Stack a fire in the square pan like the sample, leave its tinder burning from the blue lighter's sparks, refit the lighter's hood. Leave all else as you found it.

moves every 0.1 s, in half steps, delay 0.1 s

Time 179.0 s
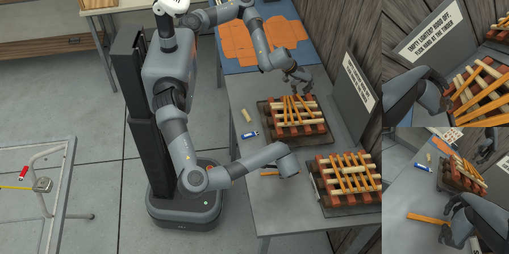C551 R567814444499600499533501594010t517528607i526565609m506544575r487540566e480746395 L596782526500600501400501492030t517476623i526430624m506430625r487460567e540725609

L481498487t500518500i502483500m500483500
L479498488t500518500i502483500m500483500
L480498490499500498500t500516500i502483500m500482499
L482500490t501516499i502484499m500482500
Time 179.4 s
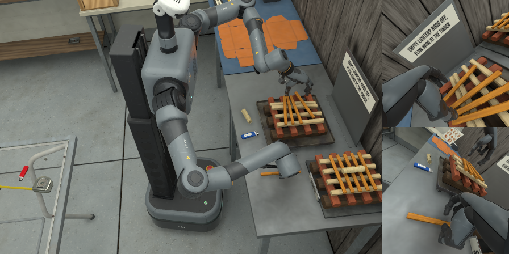C551 R567814444499600499533501594010t517528607i526565609m506544575r487540566e480746395 L592781523501600501400501492074t516498624i528408625m506408625r487460567e540724609

L482500490t501512498i501489499m500488500
hold
L497500497t500503499
hold
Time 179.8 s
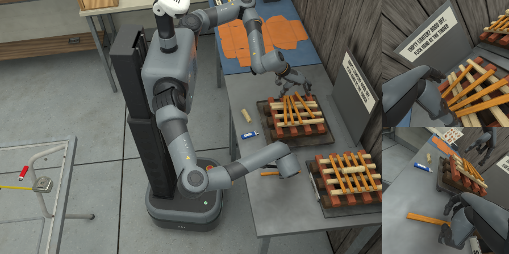C551 R567814444499600499533501594010t517528607i526565609m506544575r487540566e480746395 L589781522501600501400501492096t517512622i529394624m506393625r487460567e541725608

hold
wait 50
L501500502502498499500
L503508503501498497500
L505518502
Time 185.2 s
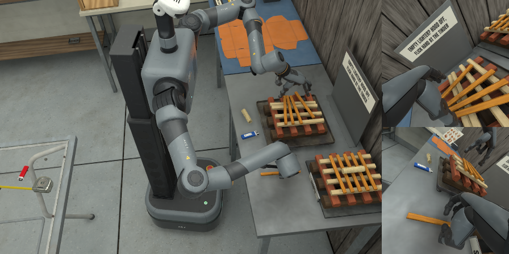C551 R567814444499600499533501594010t517528607i526565609m506544575r487540566e480746395 L589782522502600501400502492096t517513622i529395624m506393625r487460567e541725608

L503526503
L503530501
L500528500
L500520500
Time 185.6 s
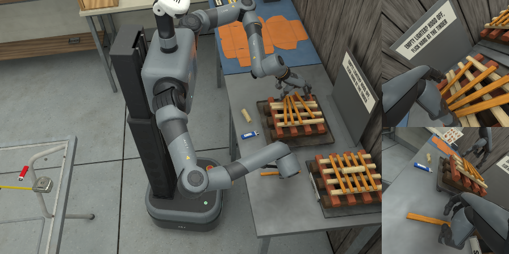C551 R567814444499600499533501594010t517528607i526565609m506544575r487540566e480746395 L590788522502600501400502492096t517513622i529395624m506393625r487460567e541728607

L500512500
L500510500
hold
L500502500
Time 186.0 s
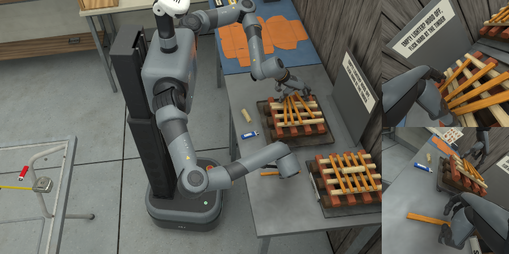C551 R567814444499600499533501594010t517528607i526565609m506544575r487540566e480746395 L590790522502600501400503491096t517513622i529395624m506393625r487460567e541729607

hold
L498502501
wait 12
Lt499499500
hold
hold
hold
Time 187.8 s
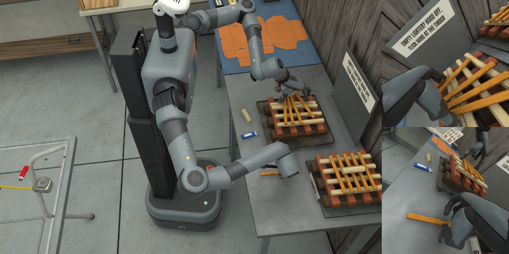C551 R567814444499600499533501594010t517528607i526565609m506544575r487540566e480746395 L590790522502600501400502491096t517513622i529395624m506393625r487460567e541729607

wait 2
Lt500500499
Lt501500499
Lt501499500
Lt501499501
Lt500500501
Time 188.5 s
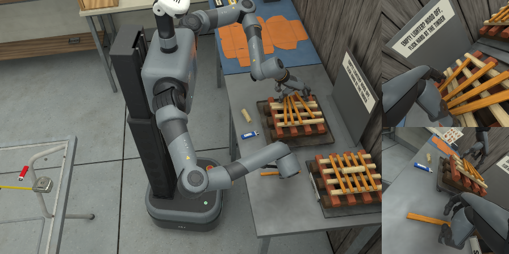C551 R567814444499600499533501594010t517528607i526565609m506544575r487540566e480746395 L590790522502600501400503491096t517512621i529395624m506393625r487460567e541729607

Lt500500501
hold
L500502500501500502500t500501500
L501502502
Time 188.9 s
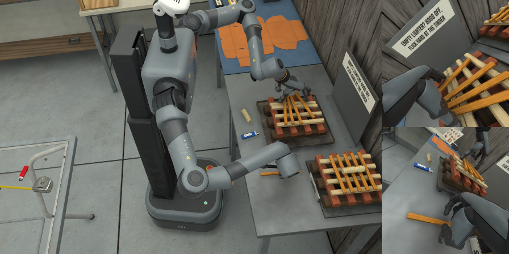C551 R567814444499600499533501594010t517528607i526565609m506544575r487540566e480746395 L590790522502600501400502491096t517512622i529395624m506393625r487460567e541729607

L500502504500498500500
L500500509500496500500
L497500512500494500500
L499500516500494500500
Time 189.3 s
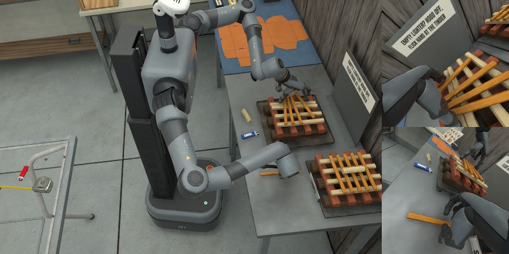C551 R567814444499600499533501594010t517528607i526565609m506544575r487540566e480746395 L590791523501600501401502490096t517513622i529395624m506393625r487460567e541729607

L499500518500494500500
L499500516500494500500
L499500516500492500500
L498498514
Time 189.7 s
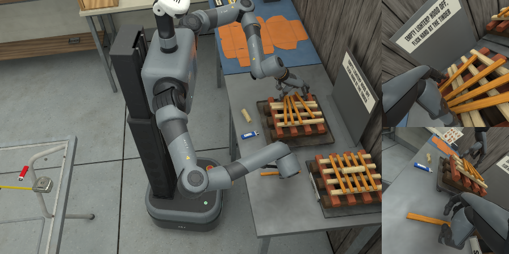C551 R567814444499600499533501594010t517528607i526565609m506544575r487540566e480746395 L590791526501600501401501485096t517513622i529395624m506393625r487460567e539729609

L498500510500496500500e496494506
L499500507e499490503
Le500498500
hold
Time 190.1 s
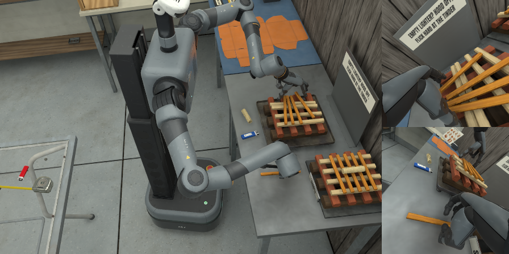C551 R567814444499600499533501594010t517528607i526565609m506544575r487540566e480746395 L590791529501600501402502482096t517513622i529395624m506393625r487460567e539728611

hold
L500496500
L504482498498502510500
L512468497498506519500
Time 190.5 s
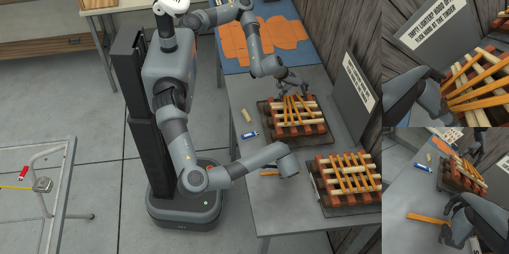C551 R567814444499600499533501594010t517528607i526565609m506544575r487540566e480746395 L590790529501600501402501482096t517513622i529395624m506393625r487460567e539728611

L524470489497506521500
L536484483496506520500
L544492480496506520500
L545494479498506519500e521490464
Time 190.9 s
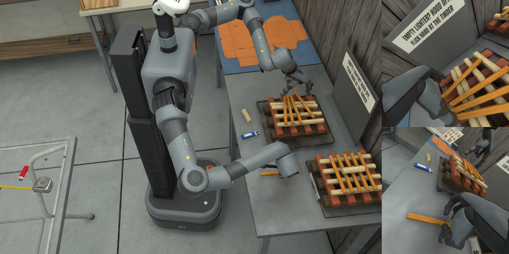C551 R567814444499600499533501594010t517528607i526565609m506544575r487540566e480746395 L595785526485599499402485487096t517513622i529395624m506393625r487460567e542725607

L545492479498506519500
L542496481498506519500
L525506486
L508518494499502503500
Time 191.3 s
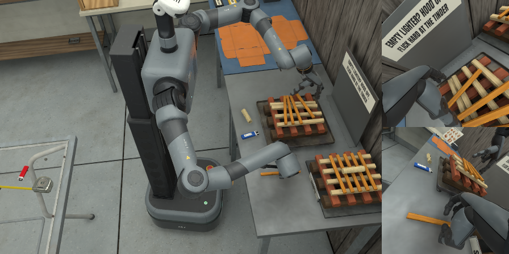C551 R567814444499600499533501594010t517528607i526565609m506544575r487540566e480746395 L603784522472596498404472491096t517513622i529395624m506393625r487460567e545724600

L500526500
L496524502
L492516502
L489506501
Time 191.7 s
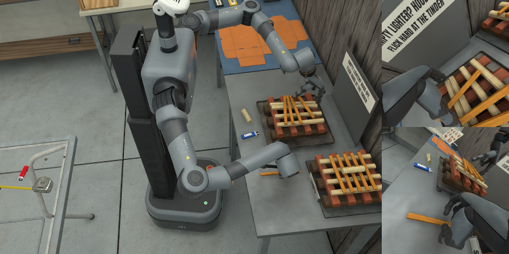C551 R567814444499600499533501594010t517528607i526565609m506544575r487540566e480746395 L604789522471596498405471492096t517513622i529395624m506393625r487460567e545727598

L488500508
L489498514
L490498518
L491500519
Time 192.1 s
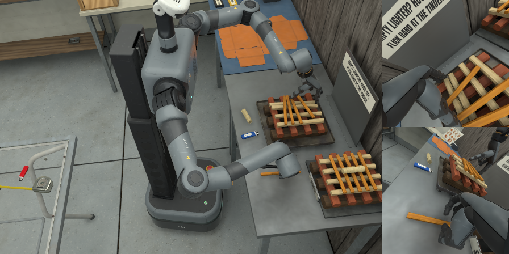C551 R567814444499600499533501594010t517528607i526565609m506544575r487540566e480746395 L601789523471596498405471492096t517513622i529395624m506393625r487460567e544727601

L491500519
L491500519
L490500518
L489500518
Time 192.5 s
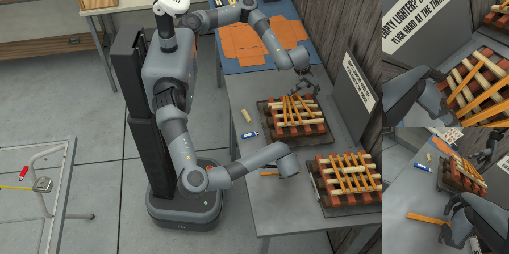C551 R567814444499600499533501594010t517528607i526565609m506544575r487540566e480746395 L600789527471596498405471492096t517513622i529395624m506393625r487460567e543726604

L490498518
L492498517
L499498512
L507492506
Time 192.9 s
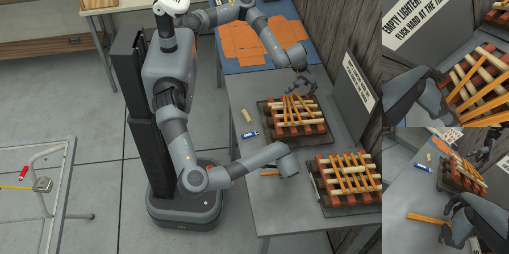C551 R567814444499600499533501594010t517528607i526565609m506544575r487540566e480746395 L598789531471596498405471492096t517513622i529395624m506393625r487460567e541726608

L508470503e502480499
L499452498499500498500
L479462492501500488500
L458486486503500477500
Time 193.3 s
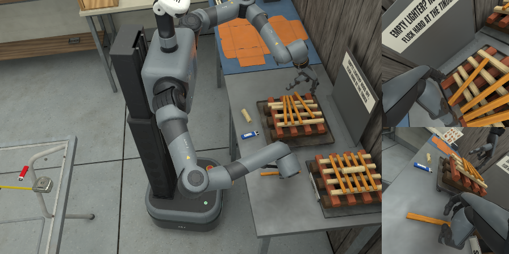C551 R567814444498600499533501594010t517528607i526565609m506544575r487540566e480746395 L599784532471596498405471492096t517513622i529395624m506393625r487460567e540722609

L445502481504500470500
L441504477503500468500
L440504475505500467500
L440504475505500467500
